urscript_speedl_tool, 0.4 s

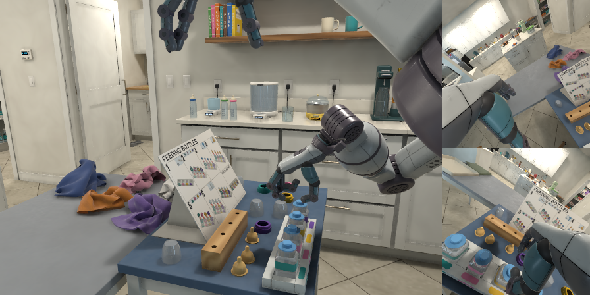R 195 393 893, -1 100 -2, -94 0 33, 24, tips 24 27 134, 25 88 135, 9 54 92. L -12 -33 603, 0 100 0, 96 0 -29, 119, tips 22 14 152, 30 -130 154, 6 -130 154. Base. Camera 535, 0 25 97, 100 2 0

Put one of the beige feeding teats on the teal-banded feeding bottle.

speedl(in_tool([0.029, 0.037, -0.042, 0.00, -0.02, 0.00]), a=5) # right
rq_move(205) # right
set_thumb([0.000, 0.000, 0.000]) # right
set_index([0.000, 0.000, 0.000]) # right
set_middle([0.000, 0.000, 0.000]) # right
speedl(in_tool([0.000, 0.000, 0.000, 0.00, 0.00, 0.00]), a=5) # left
rq_move(0) # left
set_thumb([0.000, 0.000, 0.000]) # left
set_index([0.000, 0.000, 0.000]) # left
set_middle([0.000, 0.000, 0.000]) # left
set_base([0.000, 0.000, 0.000])
